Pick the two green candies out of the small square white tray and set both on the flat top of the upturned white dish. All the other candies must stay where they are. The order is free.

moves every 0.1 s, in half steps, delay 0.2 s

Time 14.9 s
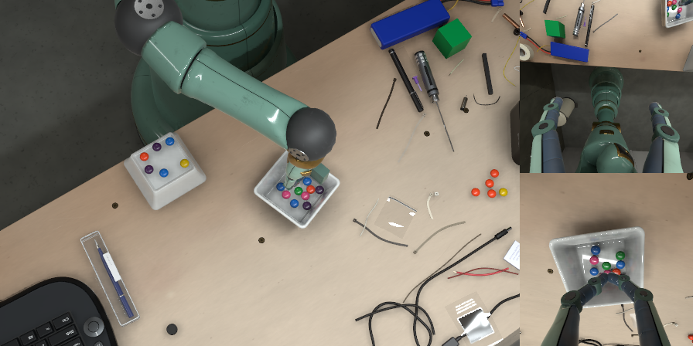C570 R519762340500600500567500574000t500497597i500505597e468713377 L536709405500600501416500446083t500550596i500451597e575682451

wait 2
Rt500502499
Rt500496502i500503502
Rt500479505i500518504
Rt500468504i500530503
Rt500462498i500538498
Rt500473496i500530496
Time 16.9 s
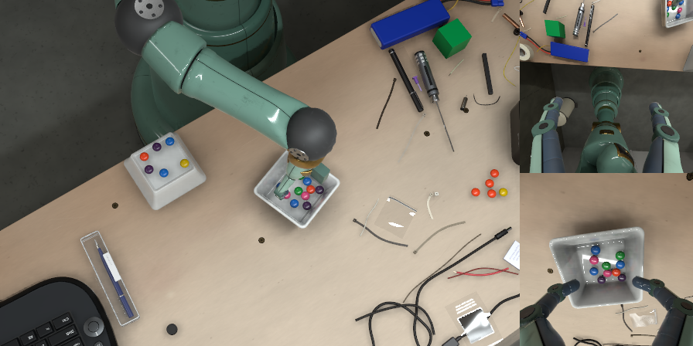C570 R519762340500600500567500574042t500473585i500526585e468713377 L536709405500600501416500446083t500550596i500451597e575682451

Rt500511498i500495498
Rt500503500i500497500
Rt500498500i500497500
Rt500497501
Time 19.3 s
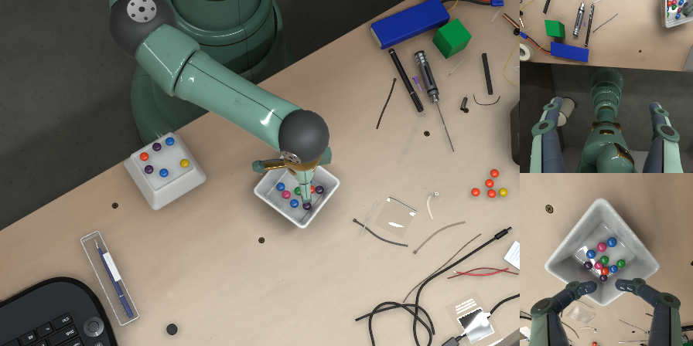C570 R520762340507600501482500598016t500486584i500513585e466714377 L536709405500600501416500446083t500550596i500451597e575682451

R500526502
R500536500
R500540500500500502500
R500534502
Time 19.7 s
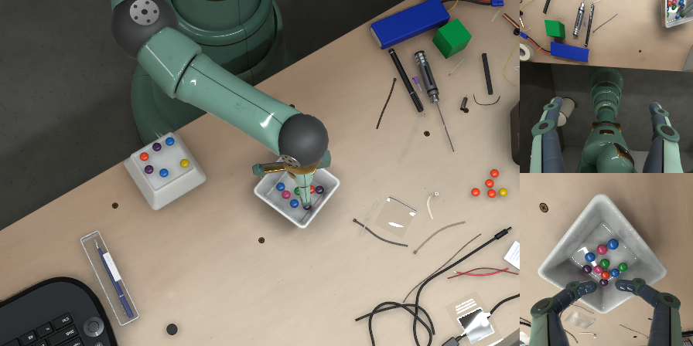C570 R520767339507600501482500598016t500486584i500513585e467716377 L536709405500600501416500446083t500550596i500451597e575682451

R499526504
R496518503
R498512502
R501508504498498500500
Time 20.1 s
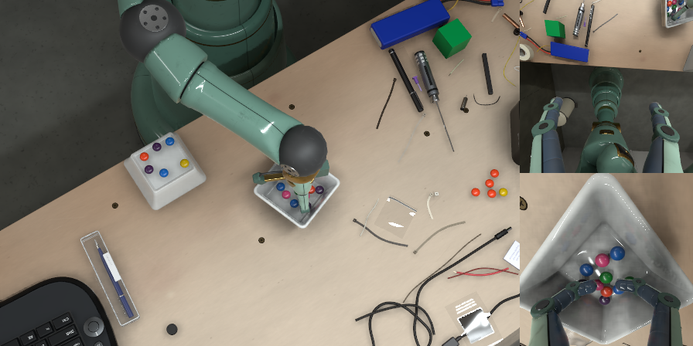C570 R520773339506600502482500598016t500486584i500513585e468719377 L536709405500600501416500446083t500550596i500451597e575682451

R501502506498498502500
hold
hold
hold
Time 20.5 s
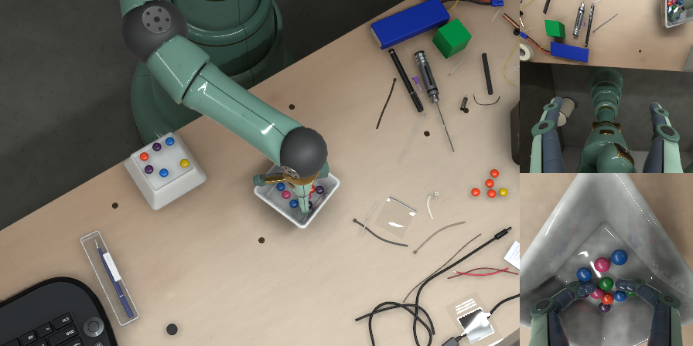C570 R521775339505600501481500598016t500486584i500513585e469720378 L536709405500600501416500446083t500550596i500451597e575682451

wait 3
Rt500502500i500499500
Rt500506500i500495500
hold
Ri500495500
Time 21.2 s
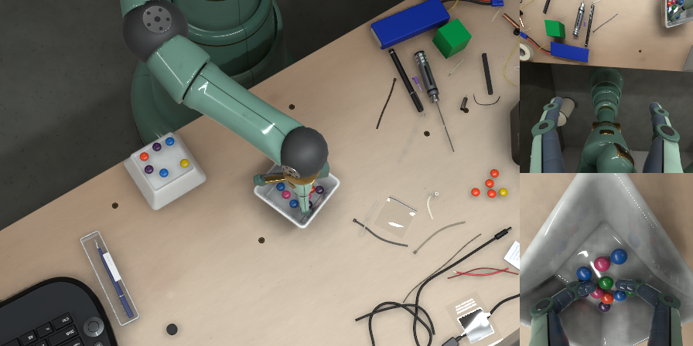C570 R521775339505600501481500598014t500487584i500513585e469720378 L536709405500600501416500446083t500550596i500451597e575682451

Rt500499499i500499499
Rt500500499i500497498
Rt500501499i500496498
Ri500497499
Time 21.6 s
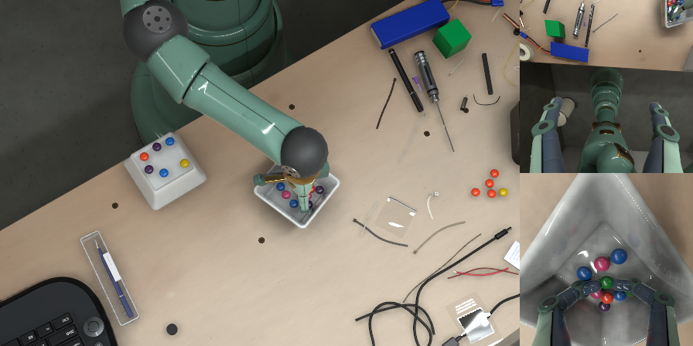C570 R521775339505600501481500598009t500490584i500510585e469720378 L536709405500600501416500446083t500550596i500451597e575682451

Rt500502499
hold
hold
hold
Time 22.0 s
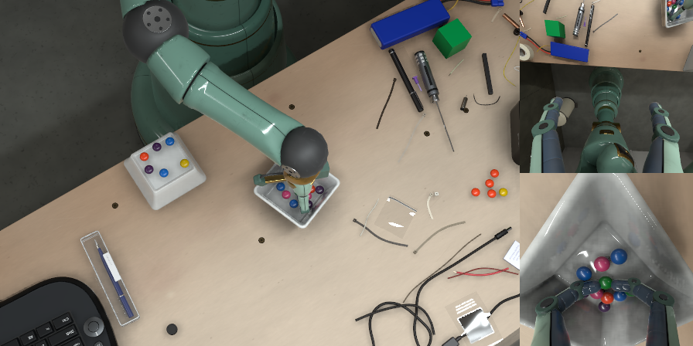C570 R521775339505600501481500598008t500490584i500509585e469720378 L536709405500600501416500446083t500550596i500451597e575682451

hold
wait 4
R498494502
R498490502
R499486504
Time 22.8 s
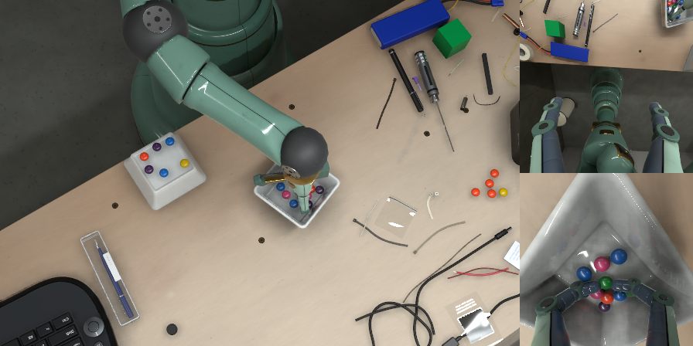C570 R521774339505600501481500598008t500490584i500509585e469720378 L536709405500600501416500446083t500550596i500451597e575682451

R499484504
R499478504
R499474504
R498468502
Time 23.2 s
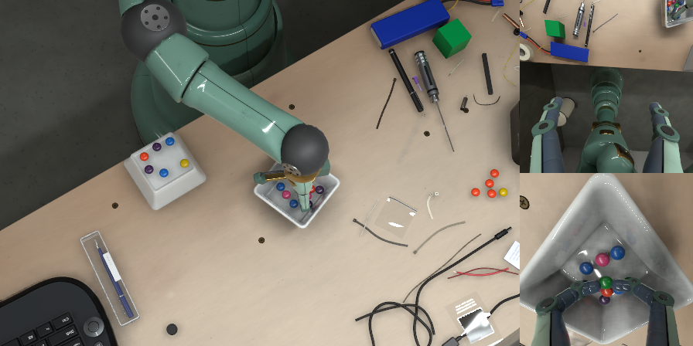C570 R521771339505600501481500598008t500490584i500509585e468718377 L536709405500600501416500446083t500550596i500451597e575682451

R498462502
R495460505500496500500
R487462507500492500500
R471468508500484500500
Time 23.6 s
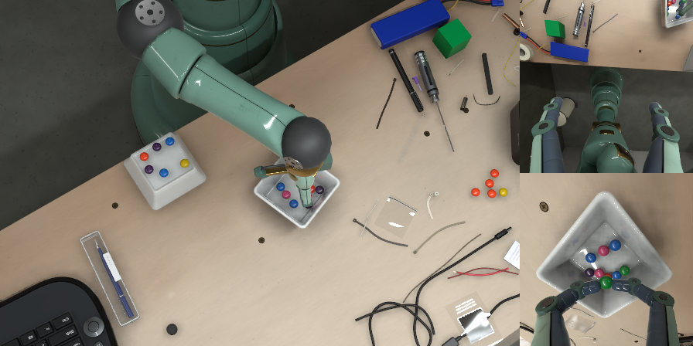C570 R520764339505600501480500598008t500490584i500509585e467715377 L536709405500600501416500446083t500550596i500451597e575682451

R451478512500478500500
R432488516500472500500e434488495
R416494517498466500500
R408498518500460500500
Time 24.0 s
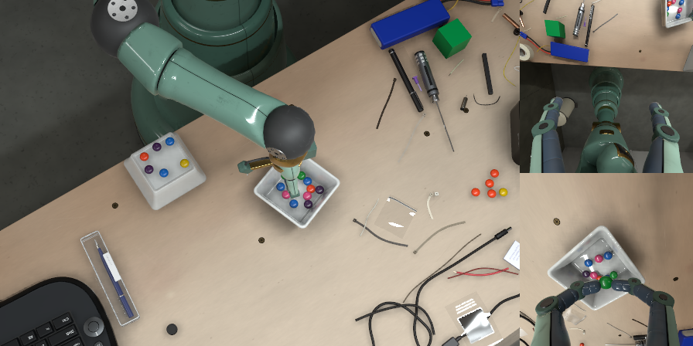C570 R511759341505600502465500594008t500490584i500509585e455712376 L536709405500600501416500446083t500550596i500451597e575682451

R406500519500460502500
R406502521500460502500
R406502521500460500500
R410500520500460500500
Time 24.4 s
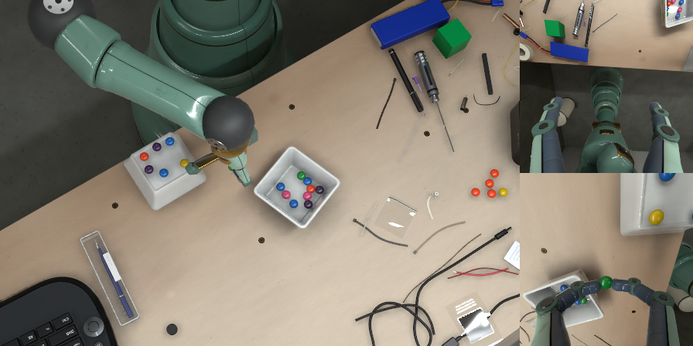C570 R490760345504600503439500579008t500490584i500509585e436711379 L535709404500600501416500446083t500550596i500451597e575682451

R416500517500464500500
R431500514500472500500
R451500512500480500500
R473498509500488500500
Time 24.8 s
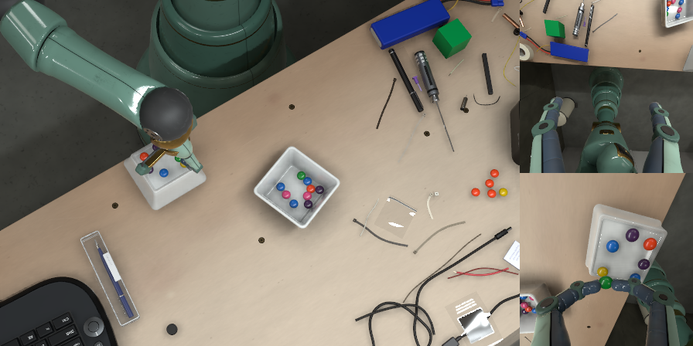C570 R472760348503600504420500561008t500490584i500509585e421712385 L535709404500600501416501446083t500550596i500451597e575682451

R489498506
hold
hold
hold
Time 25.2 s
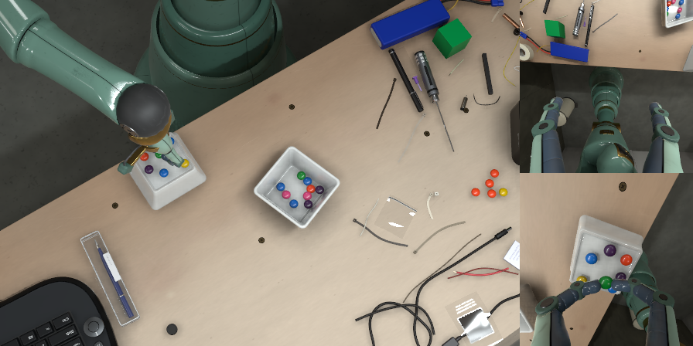C570 R469760349503600504417500556008t500490584i500509585e418712387 L535709404500600501416501446083t500550596i500451597e575682451

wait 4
R502498502
hold
hold
R501500504
R503508504
R504516501
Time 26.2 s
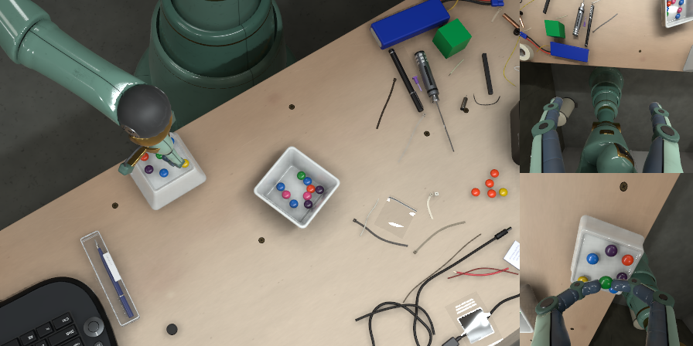C570 R469760348503600504417500556008t500490584i500509585e418712387 L535709404500600501416501446083t500550596i500451597e575682451

R502520502
R501518504
R501514504
R500510502
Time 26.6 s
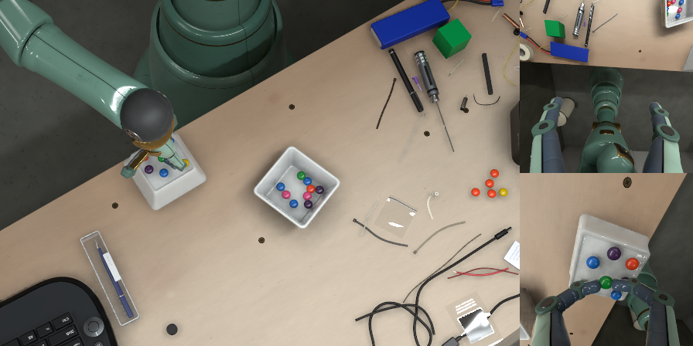C570 R469764348503600504417500556008t500490584i500509585e419713386 L535709404500600501416501446083t500550596i500451597e575682451

R500506502
hold
R501498504
hold
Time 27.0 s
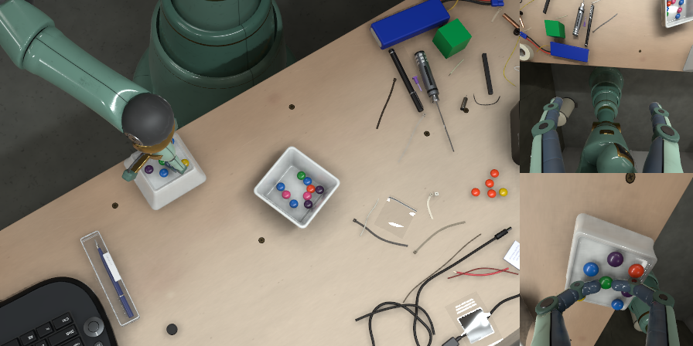C570 R469766348503600504417500556008t500490584i500509585e419713386 L535709404500600501416501446083t500550596i500451597e575682451

Rt500501500
Rt500501500i500499500
Rt500499500i500501500
Rt500497500i500504500
hold
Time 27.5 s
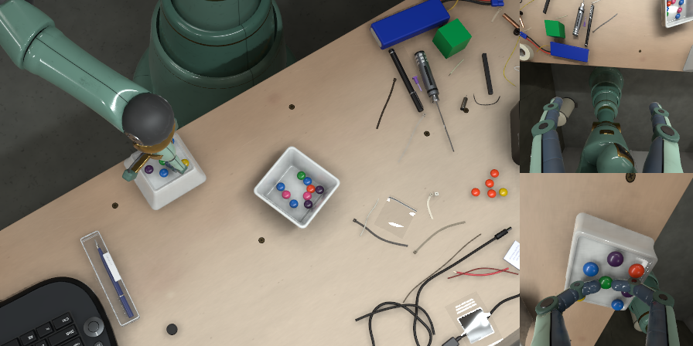C570 R469766348503600504417500556009t500490585i500509585e419713386 L535709404500600501416501446083t500550596i500451597e575682451

hold
hold
hold
hold
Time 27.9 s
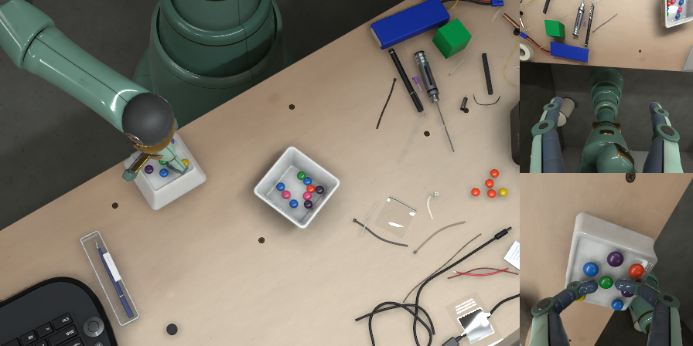C570 R469766348503600504417500556015t500487584i500513585e419713386 L535709404500600501416501446083t500550596i500451597e575682451

R500492502
R500484502
R501474504
R501468504
R501470504
R501476504
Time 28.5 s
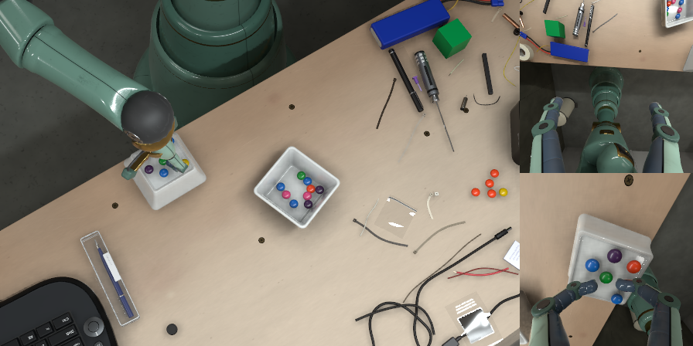C570 R469763348503600504417500556015t500487584i500513585e419712386 L535709404500600501416501446083t500550596i500451597e575682451

R500486502
hold
hold
hold
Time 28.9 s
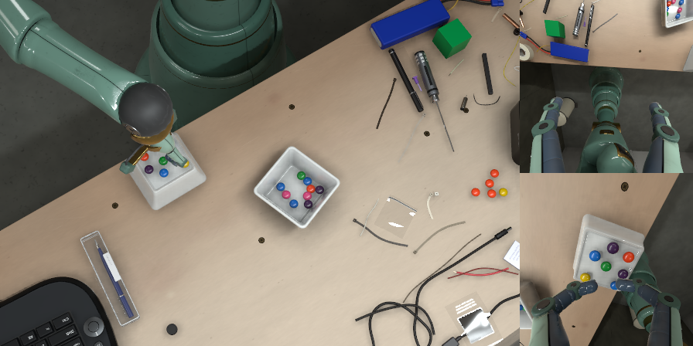C570 R469759348503600504417500556015t500487584i500513585e419712386 L535709404500600501416501446083t500550596i500451597e575682451

Rt500501501i500498501
hold
Rt500501501
Rt500501501i500498501
Rt500501501i500498501
Rt500501501
Rt500501501i500498501
Rt500501501i500498501
Rt500501501
Rt500501501i500498500
Rt500501501i500498500
Rt500501501
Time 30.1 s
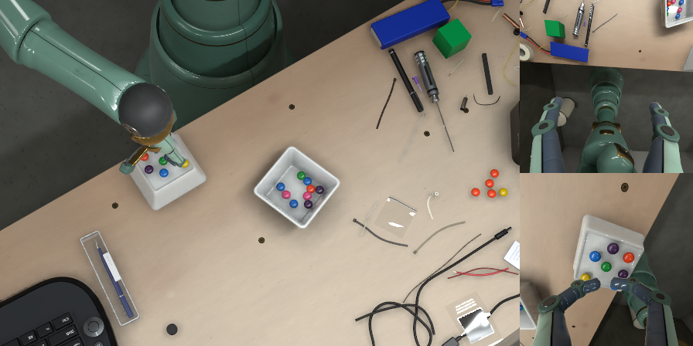C570 R469759348503600504417500556006t500490588i500507588e419712386 L535709404500600501416501446083t500550596i500451597e575682451

Ri500499501
Rt500495505i500504505
Rt500483509i500517510
Rt500472509i500530510
Rt500468504i500536505
Ri500528500
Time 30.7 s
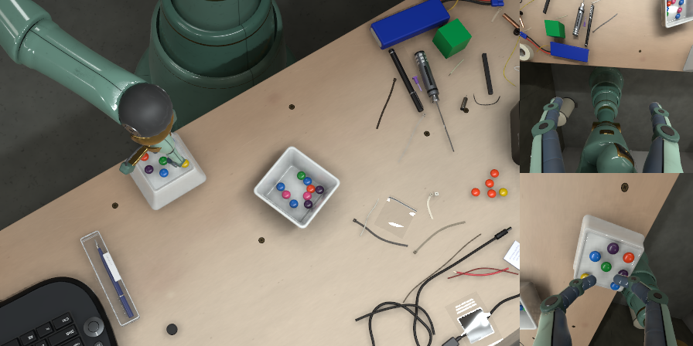C570 R469759348503600504417500556035t500475597i500521597e419712386 L535709404500600501416501446083t500550596i500451597e575682451

Rt500486497i500516497
Rt500494498
hold
Rt500503501i500495500
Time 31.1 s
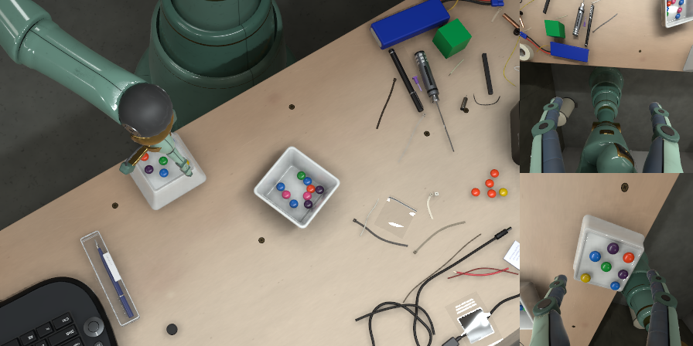C570 R469759348503600504417500556083t500451596i500548597e419712386 L535709404500600501416501446083t500550596i500451597e575682451

R507498503t500513500i500488500
R513496504500502500500
R523496504t500510499i500490499
R531496504500502500500t500506499i500490499
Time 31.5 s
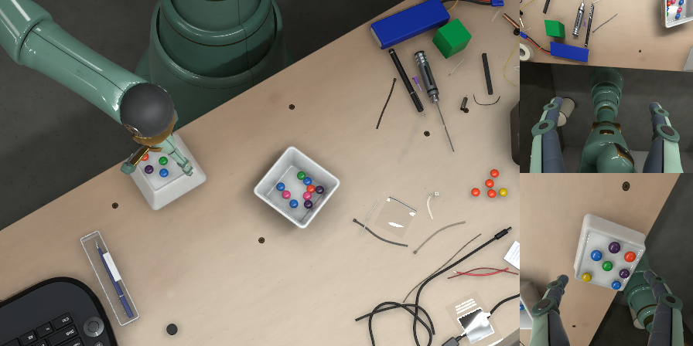C570 R471759348503600504418500557067t500461597i500539597e420712386 L535709404500600501416501446083t500550596i500451597e575682451

R539498502500502500500t500505500i500489500
R547498501500502500500t500505500i500488500e539496480
R551496502500504500500t500505500i500488500e543492479
R554496504t500506500i500488500
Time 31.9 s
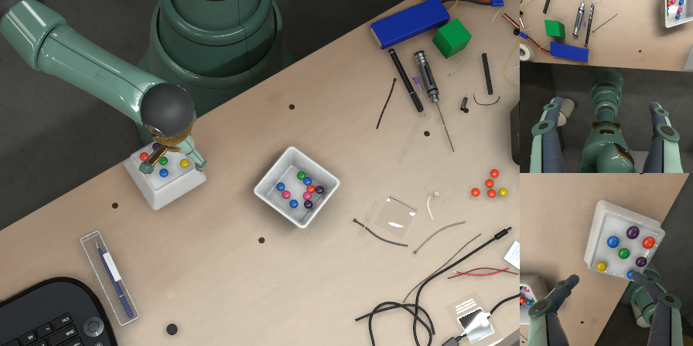C570 R479759348503600504419500558048t500468596i500527597e426711383 L535709404500600501416501446083t500550596i500451597e575682451

R556496503500504500500t500507500i500489500
R556496503t500508500i500495500
R553496502500504500500t500512500i500496500
R553496502t500506500
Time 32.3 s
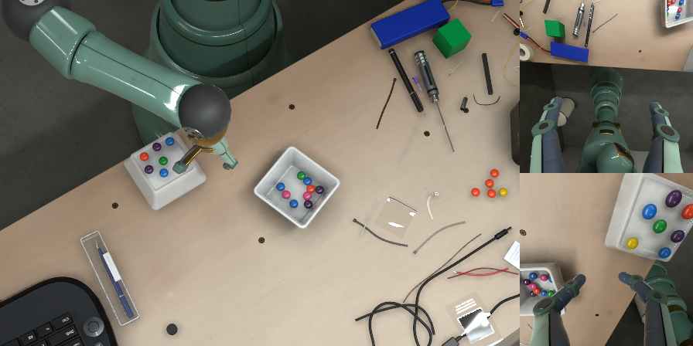C570 R491758348503600505420500560028t500476596i500515597e435711379 L535709404500600501416501446083t500550596i500451597e575682451

R553496502500504498500t500507498i500486495
R553496502t500504500i500499500
R551498502500502500500t500509497i500489495
R547498503500502500500t500502501i500505502
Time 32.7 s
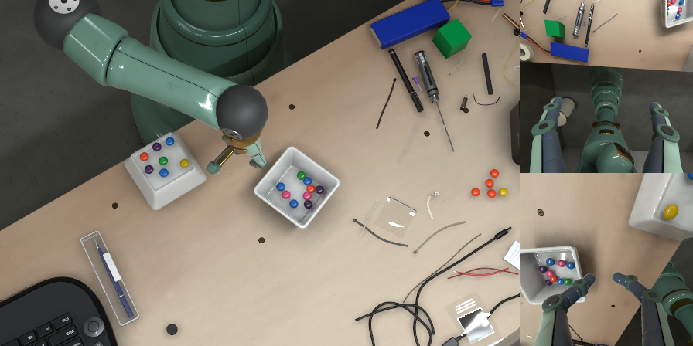C570 R502758348504600505422500562011t500485595i500507595e445711376 L535709404500600501416501446083t500550596i500451597e575682451

R545500503500504500500
R545504503
R542506504498502500500
R537506503498502500500
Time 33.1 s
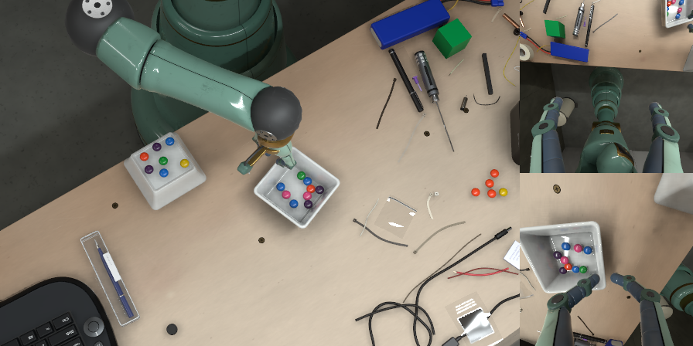C570 R512759348504600505423500564013t500487596i500511596e455711376 L535709404500600501416501446083t500550596i500451597e575682451

R531508502500502500500
R525508503
R517504503500502500500
R511502502
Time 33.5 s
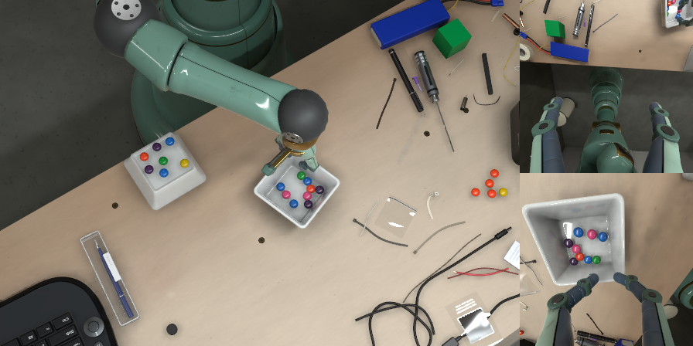C570 R520760348504600505424500565014t500487596i500512597e462712376 L536709404500600501416500446083t500550596i500451597e575682451

hold
hold
hold
hold
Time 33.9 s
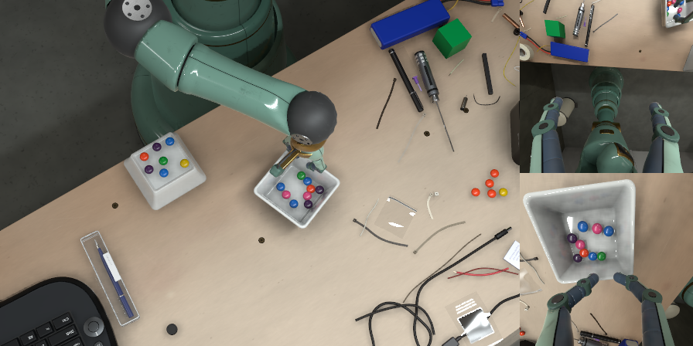C570 R521761347504600505424500565014t500487596i500512597e464713376 L536709405500600501416500446083t500550596i500451597e575682451

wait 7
R498502502t500505500i500495500
R498508502500498500500
R500516500500496500500t500505500i500495500
R502520498498496500500t500505500i500495500
R504522499498496500500t500505500i500495500
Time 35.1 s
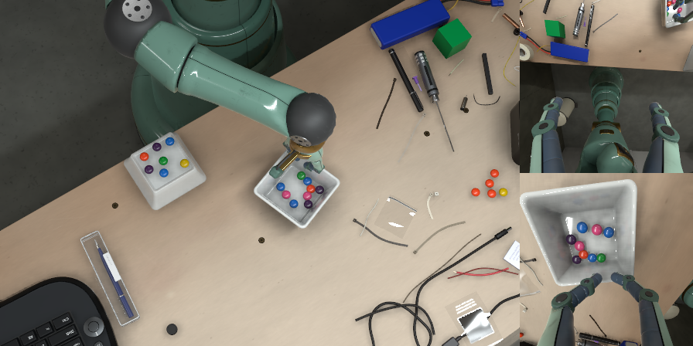C570 R521763347503600505423500564005t500492596i500508597e464714376 L536709405500600501416500446083t500550596i500451597e575682451

R502520500500496500500t500505500i500495500
R500516500t500502499i500497499
R500510502500498500500t500502499i500497499
R500508502t500502499i500496498
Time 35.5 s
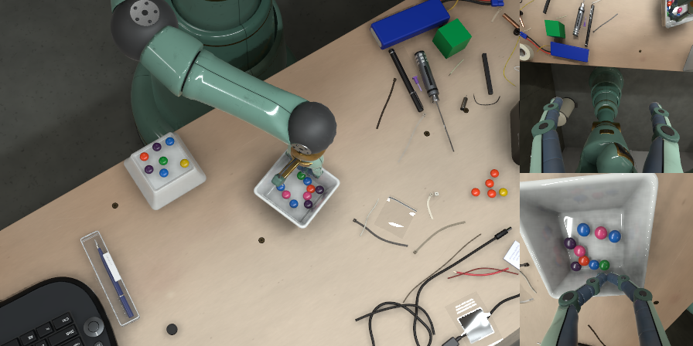C570 R522768346503600505422500562000t500496597i500505597e466716377 L536709405500600501416500446083t500550596i500451597e575682451

R500508502
R499506504
R499504504i500497499
R498504502
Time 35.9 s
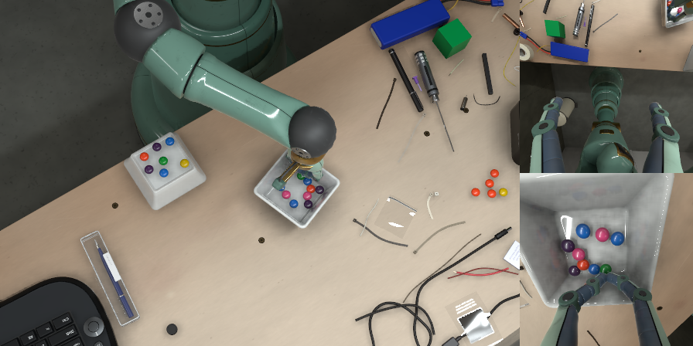C570 R522770346503600505421500562000t500496597i500504597e467717377 L536709405500600501416500446083t500550596i500451597e575682451

R498504502
R496502503
R496502501498498500500
R494502499500494500500
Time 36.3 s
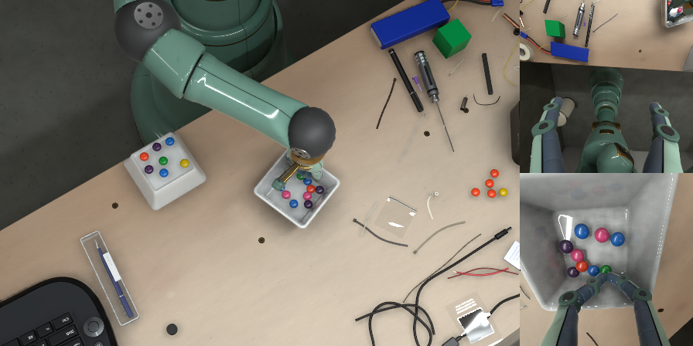C570 R522770346503600504422500562000t500496597i500504597e467717377 L536709405500600500416500446083t500550596i500451597e575682451

R493502497500488500500
R493502493500480500500
R492504491500476500500
R494504491500472500500
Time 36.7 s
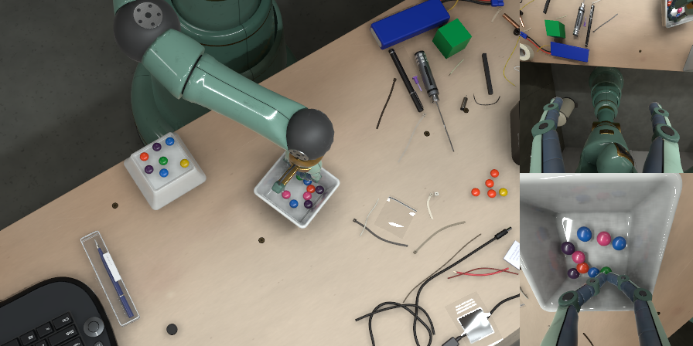C570 R521770345503600504416500555000t500496597i500505597e467717377 L536709405500600501416500446083t500550596i500451597e575682451

R496502493500472500500
R498500492500478500500
R499498494500484500500
R500496498
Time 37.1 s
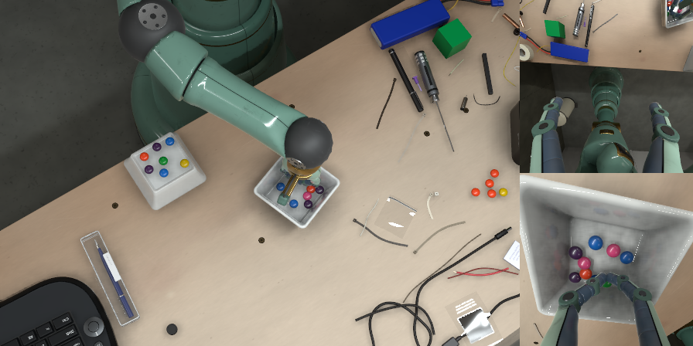C570 R520771342502600505408500538000t500496597i500504597e469718377 L536709404500600501416501446083t500550596i500451597e575682451

hold
R500492502
R499488504498500500500
R499480504498502500500
